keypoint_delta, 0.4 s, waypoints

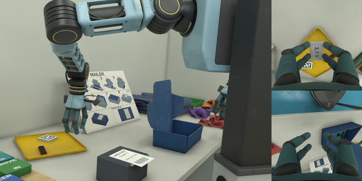R 411 269 1266, -41 90 -15, -46 -35 -82, 30, tips 19 -23 131, 19 23 131, -19 23 131, -19 -23 131. L -211 308 1002, -3 100 0, -22 0 -98, 31, tips 19 23 130, 19 -24 131, -19 -24 131, -19 23 131. Base. Camera 392, 1 15 99, 100 -6 0

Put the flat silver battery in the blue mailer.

R500500500502501504498498496t500500500i500500500m500500500r500500500 L663483493500499514499499485t500490497i500518495m500517495r500483495 B500500500
